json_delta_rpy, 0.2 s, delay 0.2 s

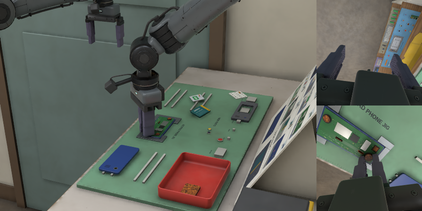R 110 -277 30, 0 0 -100, -71 -71 0, 15. L 463 17 126, 0 0 -100, 0 -100 0, 94. Base. Camera -965 -754 661, 83 34 -43, 37 -93 -2

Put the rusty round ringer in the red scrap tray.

{"right": {"position": {"x": -13.1, "y": -17.3, "z": 16.9}, "rotation": {"roll": 0.1, "pitch": 0.2, "yaw": 4.9}, "grip": 0.14}}
